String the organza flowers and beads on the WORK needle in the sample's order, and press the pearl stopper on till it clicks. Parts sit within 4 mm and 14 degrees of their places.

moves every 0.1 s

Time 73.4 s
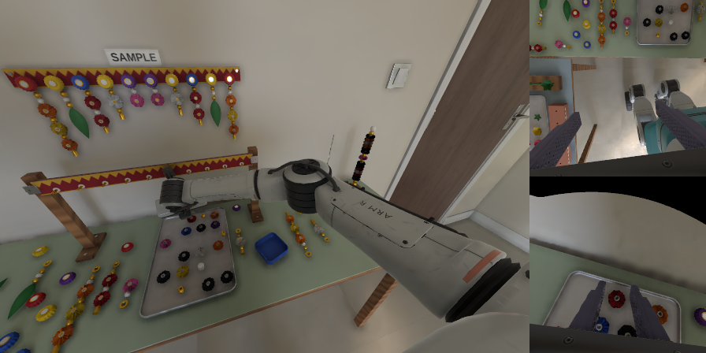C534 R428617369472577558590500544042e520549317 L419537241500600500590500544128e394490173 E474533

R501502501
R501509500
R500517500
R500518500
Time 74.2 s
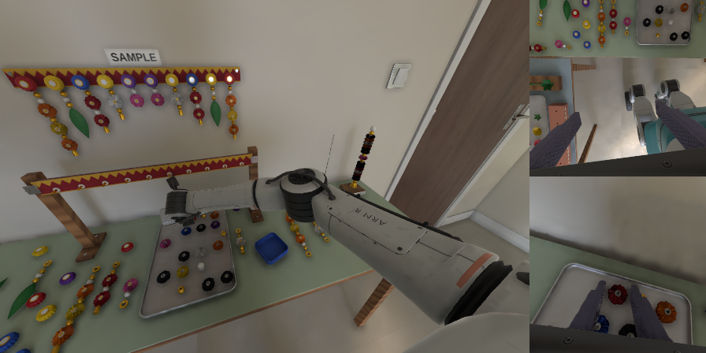C534 R428625369472577558590500544039e519553316 L419537241500600500590500544128e394490173 E474533

hold
R500500500500500500497
hold
R500500500500500500497
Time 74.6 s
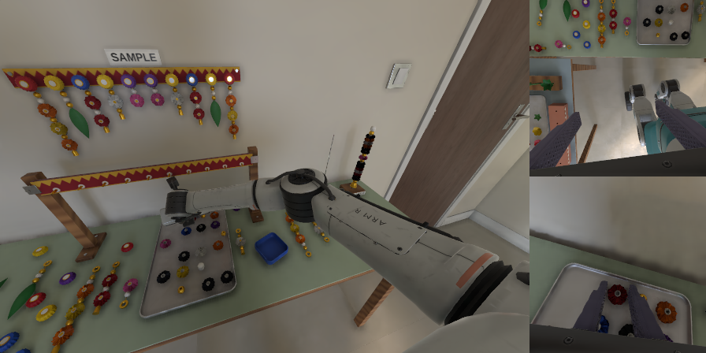C534 R428625369472577558590500544035e519553316 L419537241500600500590500544128e394490173 E474533

hold
R500500500500500500497
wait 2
R500492500
R501483498
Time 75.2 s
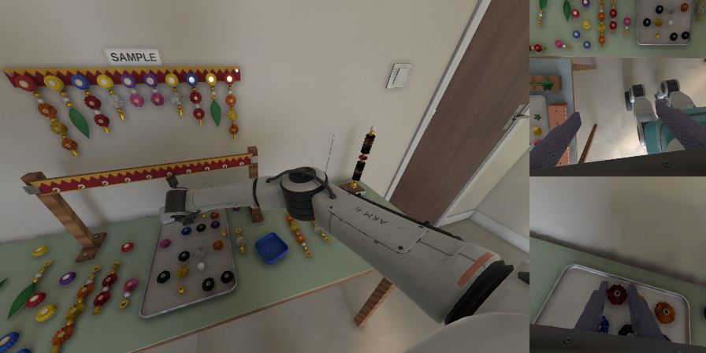C534 R429622369472577558590500544034e519553316 L419537241500600500590500544128e394490173 E474533

R506472489
R513465480
R523464479500501500500
R534467483500502500500
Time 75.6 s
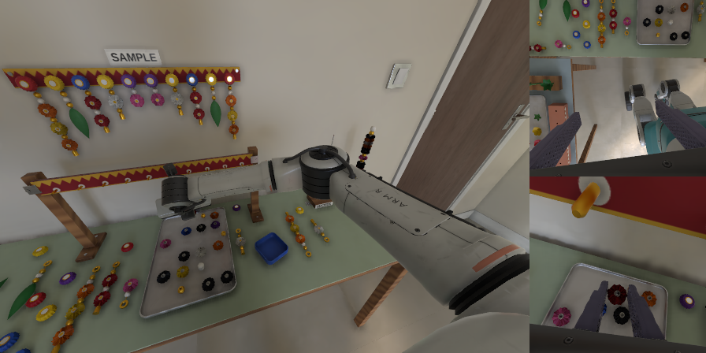C534 R434610362472576558590500543034e527544321 L419537241500600500590500544128e394490173 E474533

R541471489500503500500
R545474493500504499500
R547476496499504499500
R548477499499504500500
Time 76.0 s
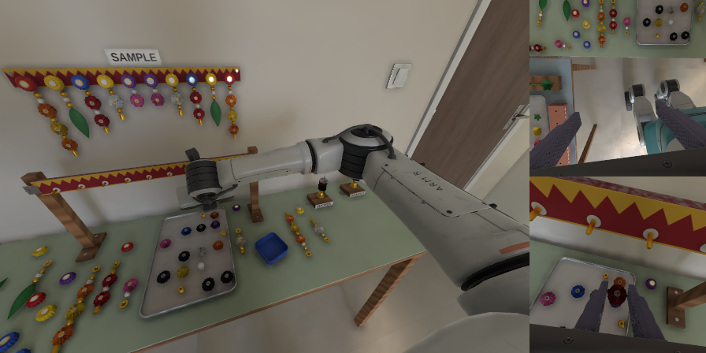C534 R456596358475576559592500539034e545535326 L419537241500600500590500544128e394490173 E474533

R548478501500504500500
R548478502500504499500
R548477504499504499500
R548476505499504499500
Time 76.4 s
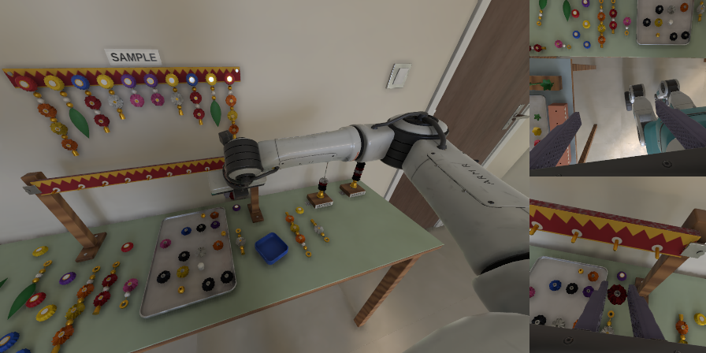C534 R475587359478576561594500534034e564530326 L419537241500600500590500544128e394490173 E474533

R548477507500504499500
R547477508500505500500
R546476509500505500500
R546476510500504499500
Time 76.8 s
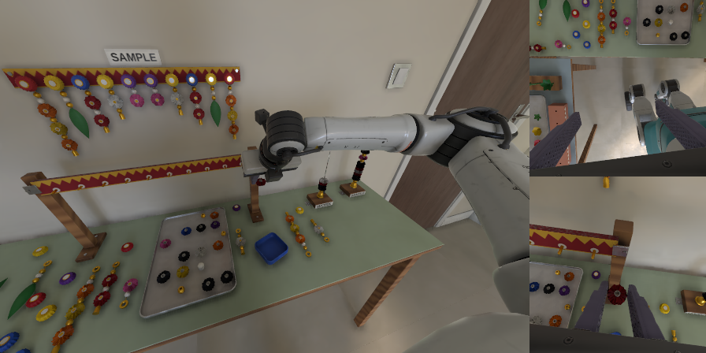C534 R498575363482576562596501527034e583527321 L419537241500600500590500544128e393490173 E474533

R546476512500504499500
R545476514500504500500
R544476515499504500500
R543475516500505499500
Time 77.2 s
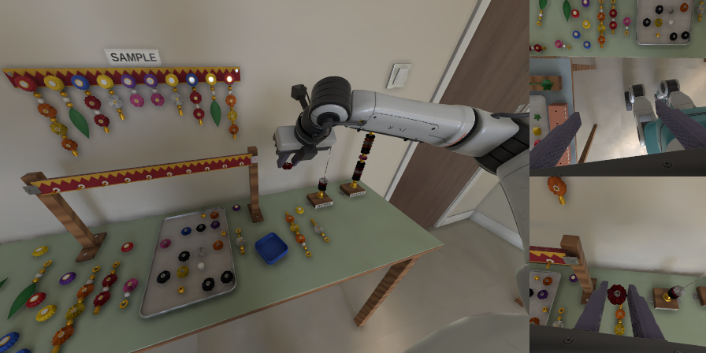C534 R515566368485577562597501523034e598527313 L419537241500600500590500544128e393490173 E474533

R543476518500505499500
R542476519500504500500
R542476520500504500500
R541476522500504500500
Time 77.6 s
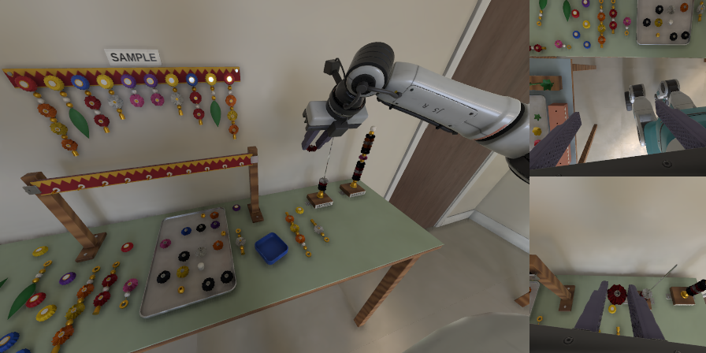C534 R537554378490577563599501516034e607528306 L419537241500600500590500544128e393490173 E474533

R539477526500504500500
R538480529501504499500e504496495
R536487532501503499500e502496497
R532492533501502500500
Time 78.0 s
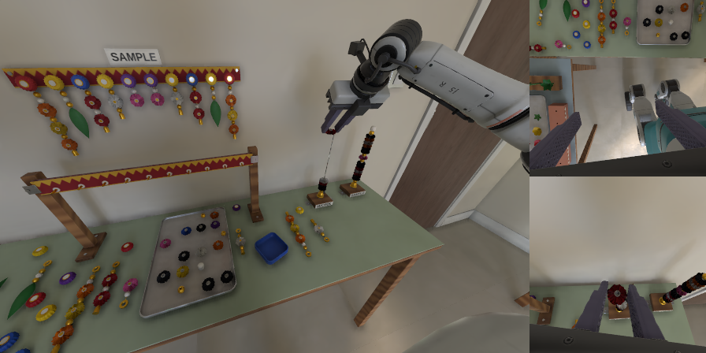C534 R553546391492577564599500511034e609527304 L419537241500600500590500544128e394490173 E474533

R523497527
R513500518
R505500509
hold
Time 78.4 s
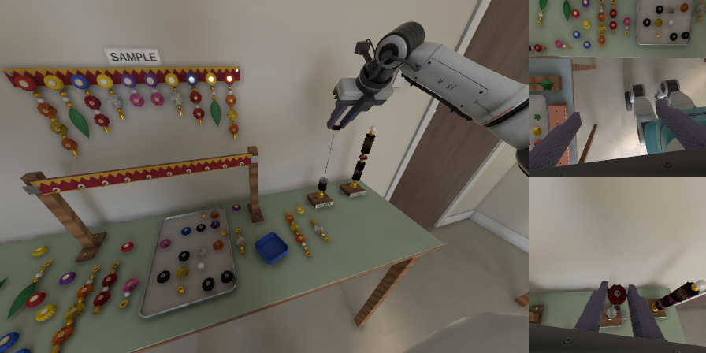C534 R558546398493577564599500511034e609527305 L419537241500600500590500544128e394490173 E474533

hold
hold
R500506500
R500511500
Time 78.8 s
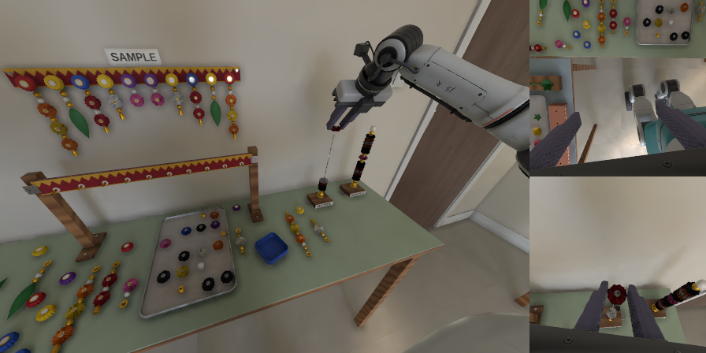C534 R558547398493576564599500511034e609527305 L419537241500600500590500544128e394490173 E474533

R500512500
R500513499
R499517499
R500522500
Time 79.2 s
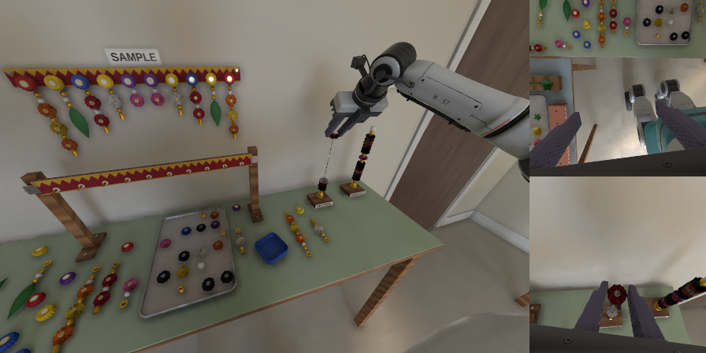C534 R558554398493576564599500511034e610530304 L419537241500600500590500544128e394490173 E474533

R500532500
R500540500
R500544500
R500544500
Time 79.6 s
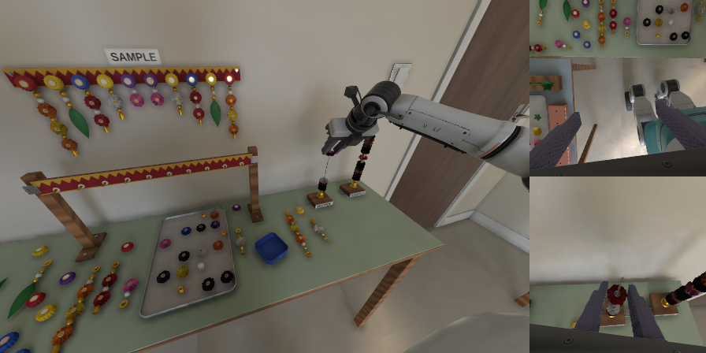C534 R558572398493576564599500510034e613534301 L419537241500600500590500544128e394490173 E474533

R500544500
R500543500
R500538500
R500531500
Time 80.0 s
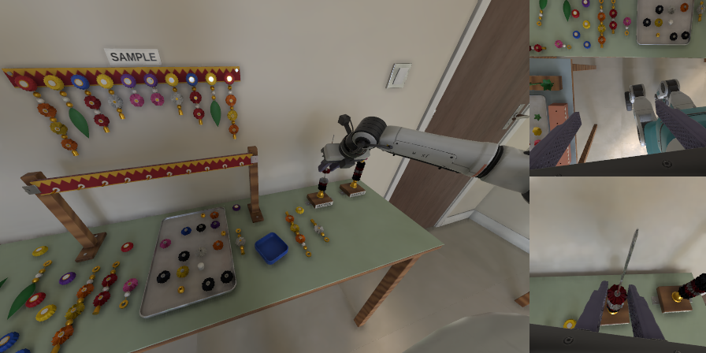C534 R558590398493576564599500511034e615538300 L419537241500600500590500544128e394490173 E474533

R500523500
R500516500500500500507e498499500
R500508500
R500502500
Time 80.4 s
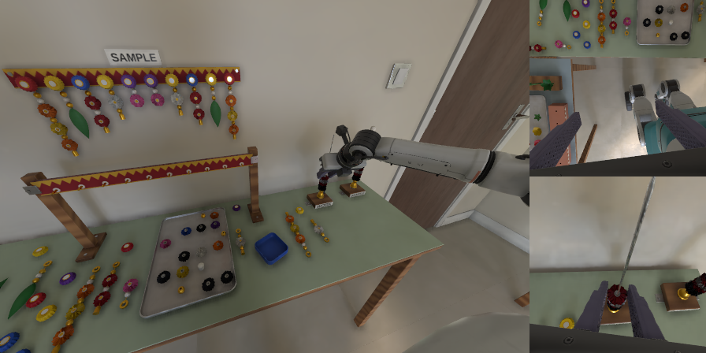C534 R558596398493576564599500511034e614539300 L419537241500600500590500544128e394490173 E474533

hold
hold
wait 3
R501499492
R502499481
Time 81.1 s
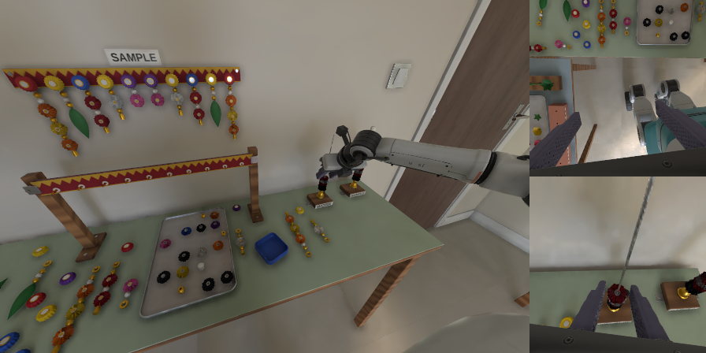C534 R558596396493576564599500511041e615539299 L419537241500600500590500544128e394490173 E474533

R500498467
R495497456499499500500
R480497457498496499500
R464497464498494499500
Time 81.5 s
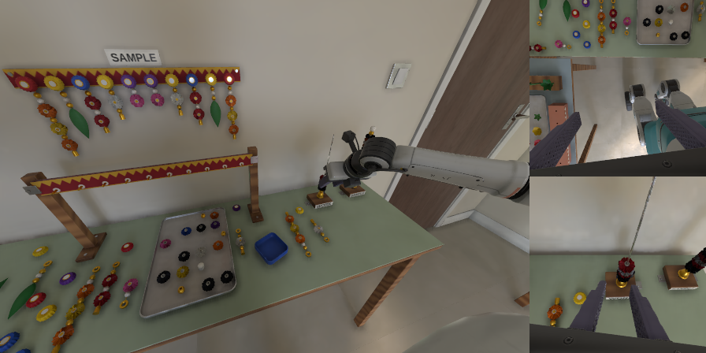C534 R555595380492577563599500513041e621540292 L419537241500600500590500544128e393490173 E474533

R455498470498492500500
R452499474498491500500
R451499475497491500500
R450500476497492500500e476493526
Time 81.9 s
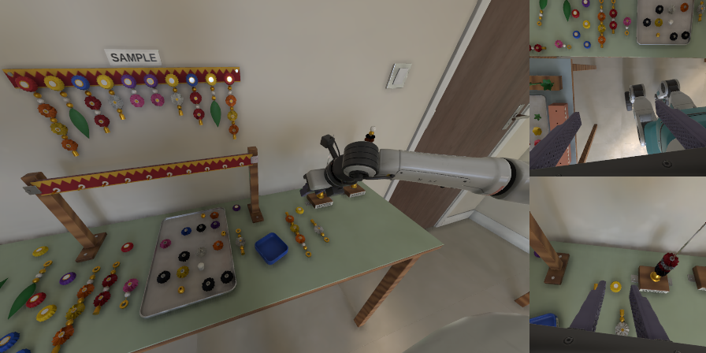C534 R534594367484579560597500525041e615539300 L419537241500600500590500544128e393490173 E474533

R450501477498492499500e474491527
R450502477498491499500e470493527
R451503476498491500500e468496525
R451504476498491500500e466497524
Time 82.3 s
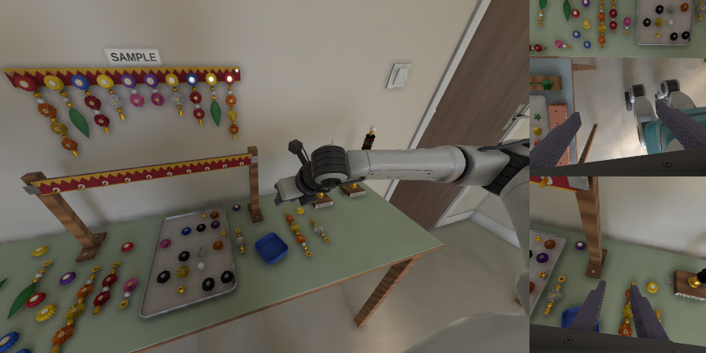C534 R512595357478581555593500537041e602536312 L419537241500600500590500544128e394490173 E474533

R451506476498492499500e463497524
R451507477498492500500e460497521
R451507477498491500500
R451508476498491499500
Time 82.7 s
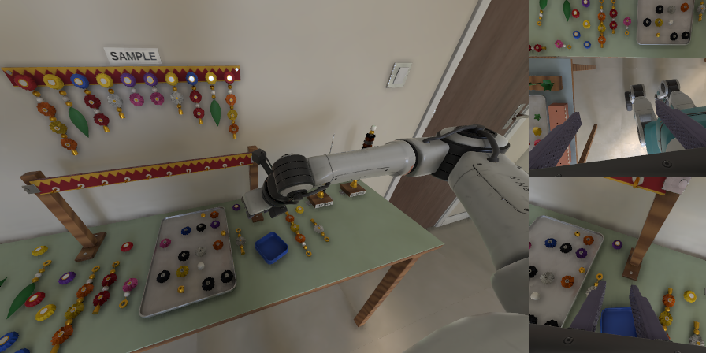C534 R490597346472582549587500549041e583534321 L419536241500600500590500544128e394490173 E474533

R452510476499492499500
R452511476499492500500
R452512477498491500500
R452513477498491499500
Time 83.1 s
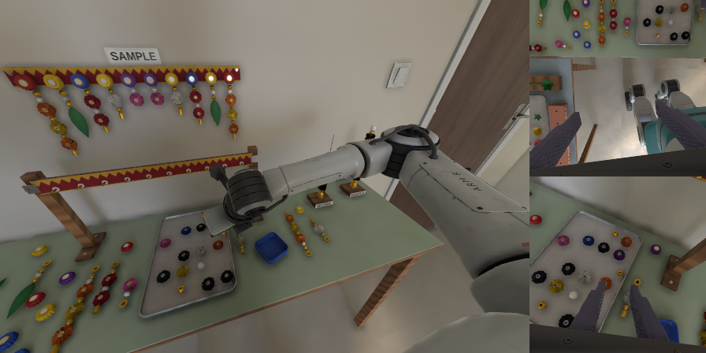C534 R469602335468584544580500560041e562536326 L419536241500600500590500544128e394490173 E474533

R452514477499492499500
R453515477499492500500
R454516477499492500500
R454517477498492499500
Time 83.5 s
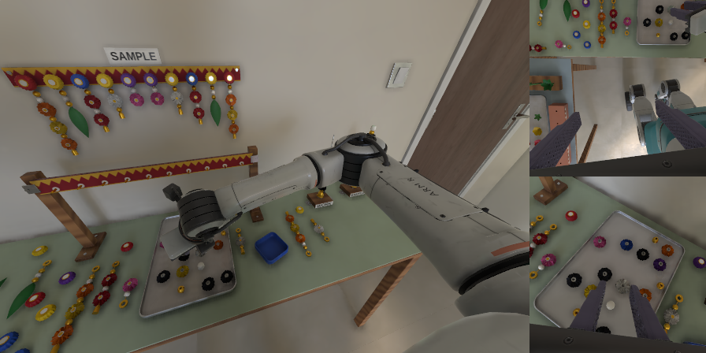C534 R448609325464585538572500569041e541540325 L419536241500600500590500544128e394490173 E474533

R454516478499492499500
R457516479499492500500
R468512484499494500500
R480508490499496500500
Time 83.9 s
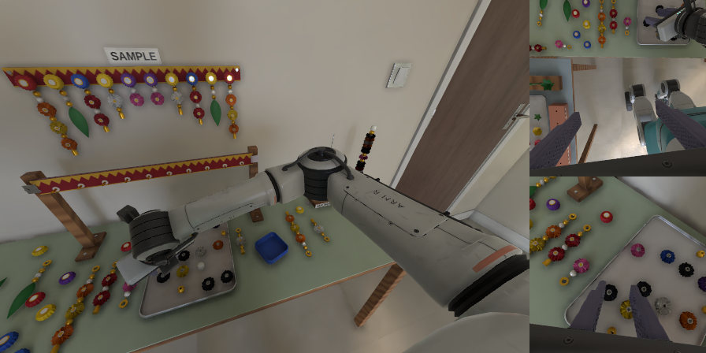C534 R430615316462587532565500576041e525544320 L419536241500600500590500544128e394490173 E474533

R491503496
hold
R500500501
hold
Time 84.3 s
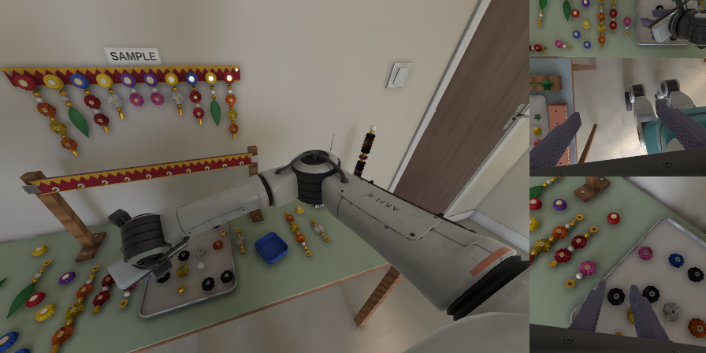C534 R427616315461587531563500578041e523545319 L419536241500600500590500544128e394490173 E474533

R500502500
R501509500
R501517500
R500518500
